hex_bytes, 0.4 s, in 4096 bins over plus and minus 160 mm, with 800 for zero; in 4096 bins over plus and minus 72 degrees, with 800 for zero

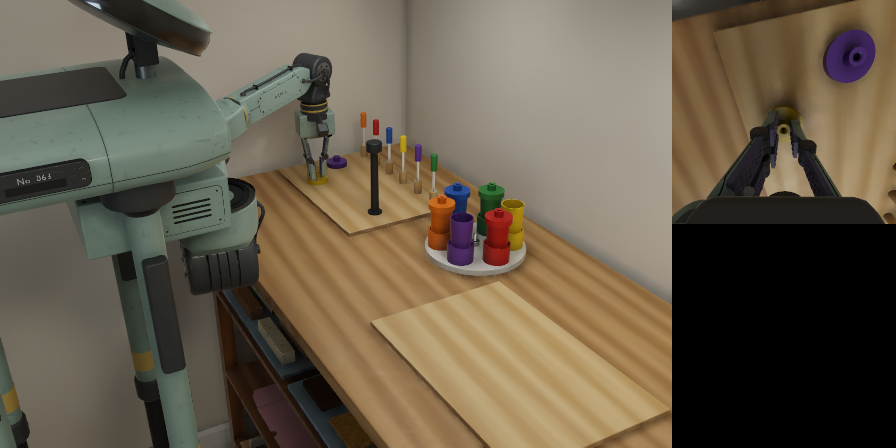R -70 708 1680, 0 100 0, 96 0 27, 14. Base. Camera 747, -2 45 89, 100 3 0

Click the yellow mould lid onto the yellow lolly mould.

72A8B762A800800800F17800800800
